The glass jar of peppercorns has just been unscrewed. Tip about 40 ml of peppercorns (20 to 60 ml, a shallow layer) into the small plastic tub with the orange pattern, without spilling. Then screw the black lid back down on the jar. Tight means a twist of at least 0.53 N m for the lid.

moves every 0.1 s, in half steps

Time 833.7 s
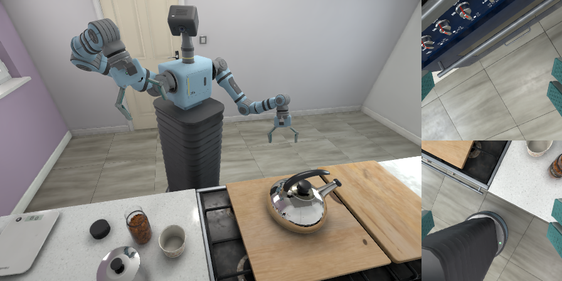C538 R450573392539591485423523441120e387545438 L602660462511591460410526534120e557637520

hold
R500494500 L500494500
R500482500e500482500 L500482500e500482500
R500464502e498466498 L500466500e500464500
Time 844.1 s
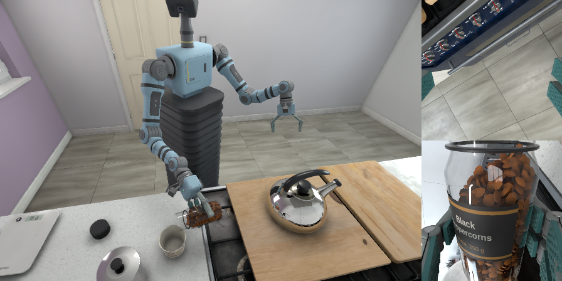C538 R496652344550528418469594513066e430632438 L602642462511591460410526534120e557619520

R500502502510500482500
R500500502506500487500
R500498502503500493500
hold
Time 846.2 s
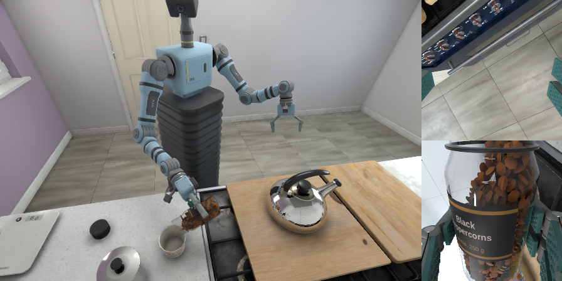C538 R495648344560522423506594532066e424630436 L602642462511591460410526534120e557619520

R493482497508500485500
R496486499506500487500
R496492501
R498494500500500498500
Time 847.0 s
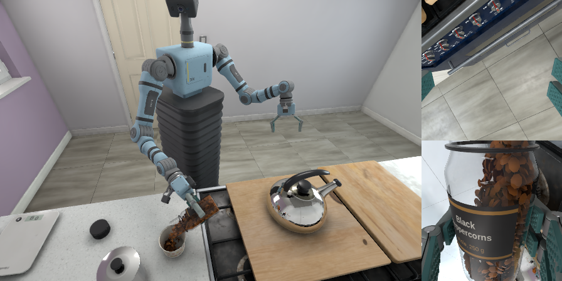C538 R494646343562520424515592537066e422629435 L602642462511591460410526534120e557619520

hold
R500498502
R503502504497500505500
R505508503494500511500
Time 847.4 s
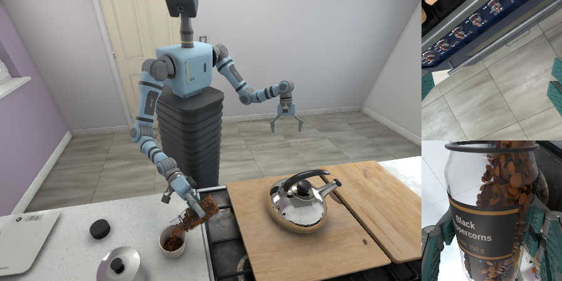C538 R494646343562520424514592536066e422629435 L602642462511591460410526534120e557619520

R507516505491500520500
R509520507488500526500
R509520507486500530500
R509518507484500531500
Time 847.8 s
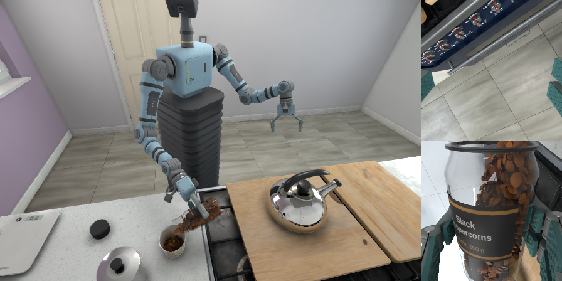C538 R496651344557525422496596527066e426631437 L602642462511591460410526534120e557619520

R505508505484500531500
R503500504484500531500
R500494502484500533500
R498488502484500533500
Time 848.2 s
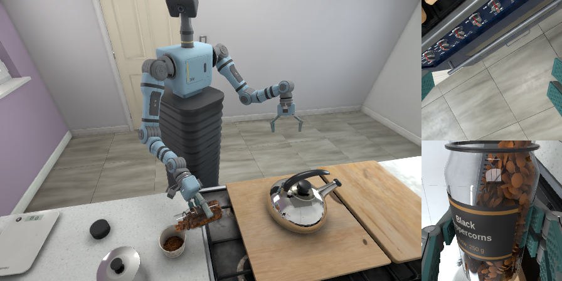C538 R496652345551528419472595516066e429632438 L602642462511591460410526534120e557619520

R497478507488502532500
R494470513494502531500
R491462522501504532500
R488456528505504532500
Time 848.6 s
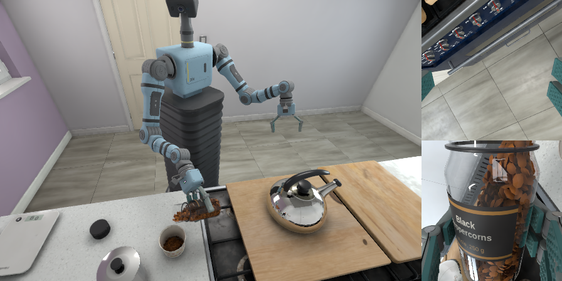C538 R495646347541537416449585513066e430632439 L602642462511591460410526534120e557619520

R486454530507504531500
R484454533509506533500
R486458530509506533500
R488458528509504531500
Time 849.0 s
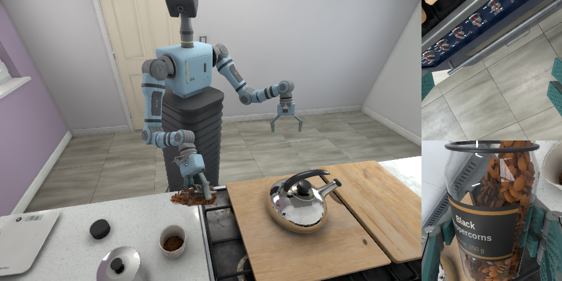C538 R492638354528549417432571519066e434632437 L602642462511591460410526534120e557619520

R491470522507504521500
R494480515504504514500
R497488508
hold
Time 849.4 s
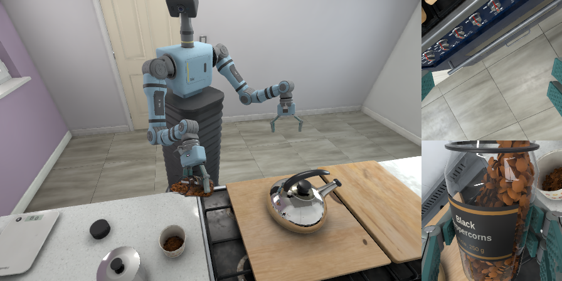C538 R490632358517556419423559524066e440632436 L602642462511591460410526534120e557619520

hold
hold
hold
R492504501499500504500
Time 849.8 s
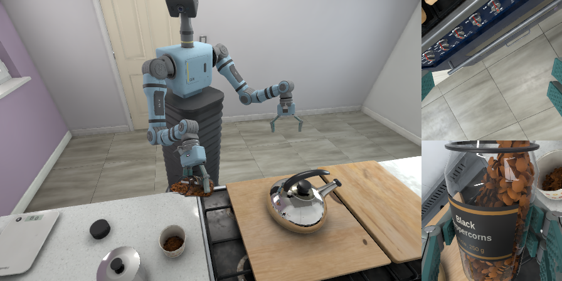C538 R490632358518556419423559524066e440632436 L602642462511591460410526534120e557619520

R480510499495502509500
R463518497490504516500
R449524495487504522500
R434532493486506526500
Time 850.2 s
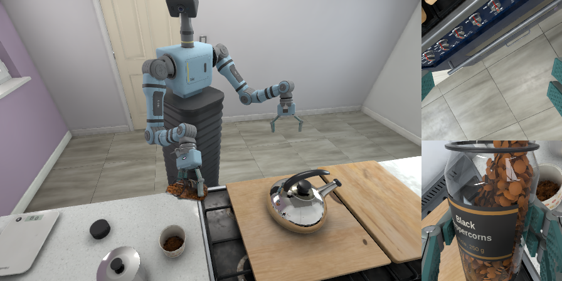C538 R483636357510552415417551522066e435633439 L602642462511591460410526534120e557619520

R424538493482508531500
R424538493482508531500
R424538493482508533500
R424538495482508533500
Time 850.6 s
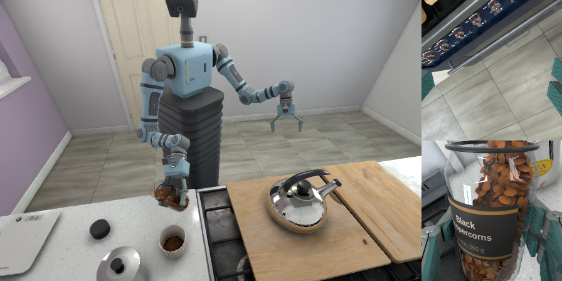C538 R468644355497542409409536520066e424635445 L602642462511591460410526534120e557619520

R426536494481508533500
R424538495481508533500
R424538495482508533500
R433538496484508529500
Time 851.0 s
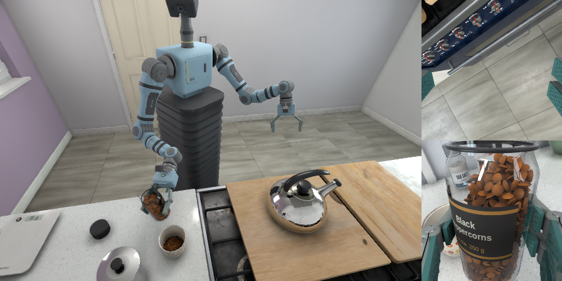C538 R452653353484525405404516521066e417635450 L602642462511591460410526534120e557619521

R443540496487506524500
R458542500491504520500
R476538501496504513500
R488530502499502506500
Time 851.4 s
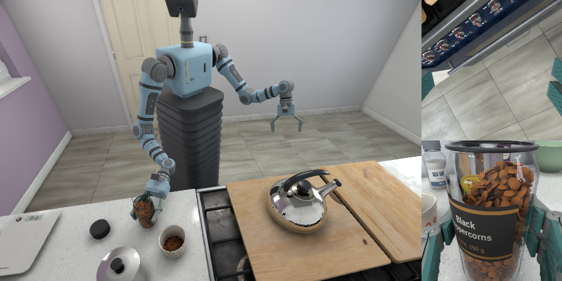C538 R440663351477512404403500523066e418635451 L602642462511591460410526534120e557619521

R498520502
R501510504
R500504502
hold
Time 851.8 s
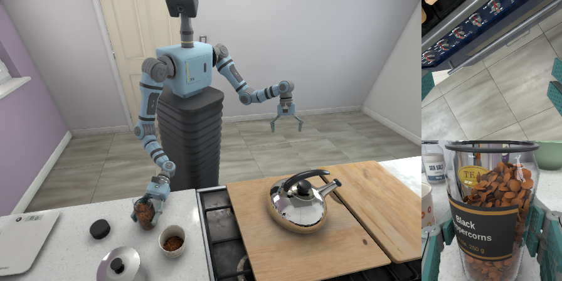C538 R440666352477512404403500523066e419636452 L602642462511591460410526534120e557619520

hold
hold
R498500500500500500534
hold
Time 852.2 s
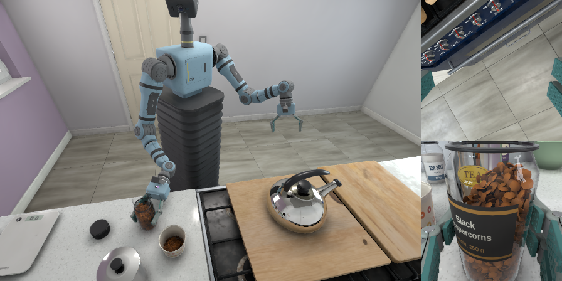C538 R439666352477512404403500523070e419636452 L602642462511591460410526534120e557619520

hold
hold
hold
hold
R502500502
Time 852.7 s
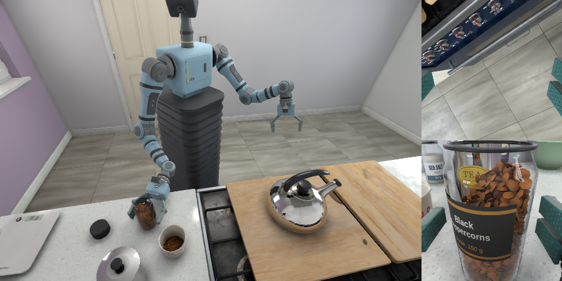C538 R439666352477512404403500524100e419636452 L602642462511591460410526534120e557619520

R503494510
R503486522
R502480542504500497500
R499478561510502497500
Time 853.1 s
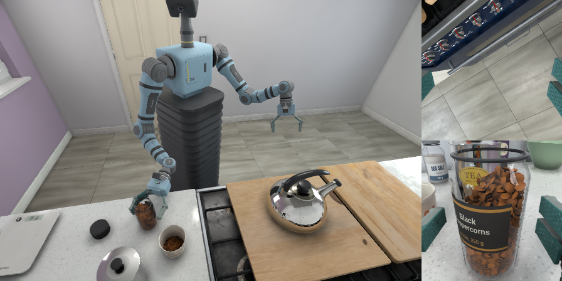C538 R440664357477514404403501524100e416636455 L602642462511591460410526534120e557619520

R484482575515502494500
R467488578521504491500
R447494568527508488500
R432504550528512486500
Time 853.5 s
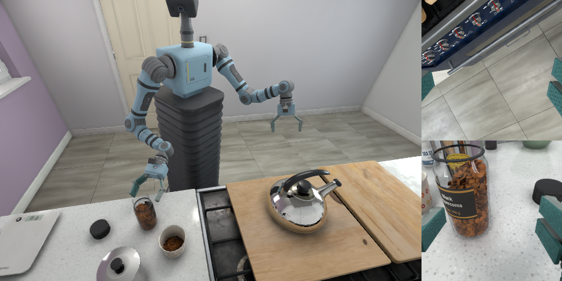C538 R435661372476529407403503526100e402631463 L602642462511591460410526534120e557619520

R423510527529514488500
R418512504529518490500
R418510479529522492500
R422504463529526494500
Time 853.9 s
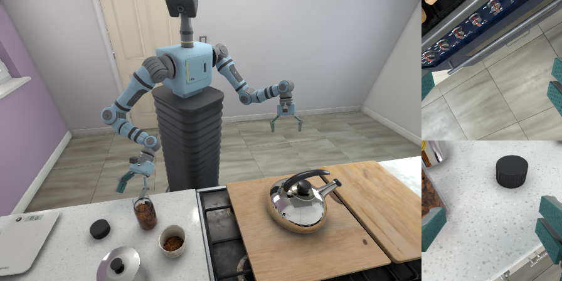C538 R417663375470552420408505539100e385613449 L602642462511591460410526534120e557619521

R432496449530528496500
R445486439528528496500
R456476432527526492500
R466470430525524488500
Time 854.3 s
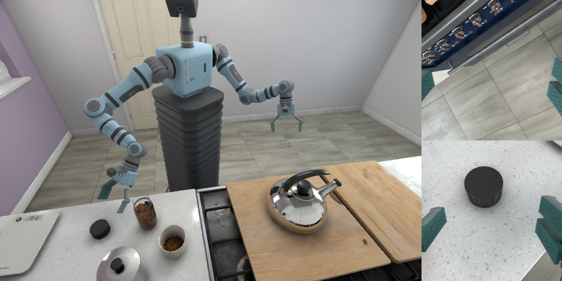C538 R404661362459569440417499556100e385595429 L602642462511591460410526534120e557619521

R479466436520520487500
R486468445518516485500
R492478461512510486500
R496486474507504489500
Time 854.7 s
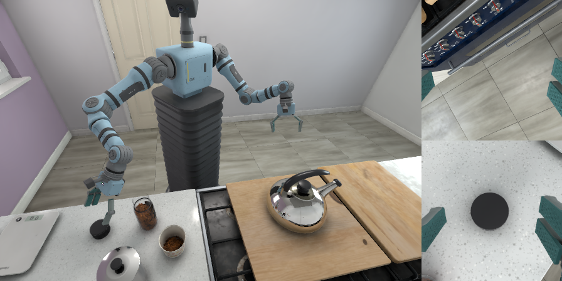C538 R400655350461581456425499566100e390591422 L602642462511591460410526534120e557619521

R500494488
hold
hold
hold
